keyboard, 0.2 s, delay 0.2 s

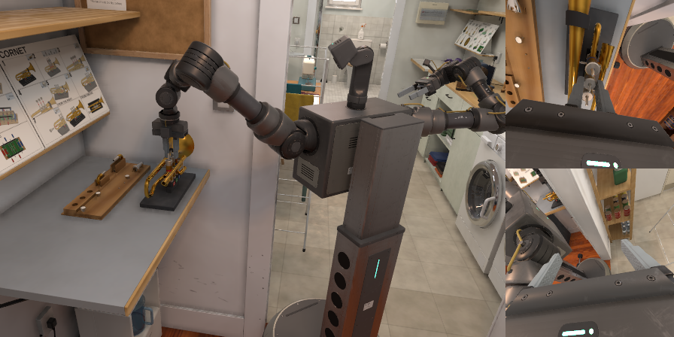R 667 398 1617, -86 49 -11, -3 18 98, 110. L -257 550 1244, 0 100 0, 98 0 -20, 21. Base. Camera 699, 2 43 90, 100 -5 0

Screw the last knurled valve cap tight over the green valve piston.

L> e2 z15
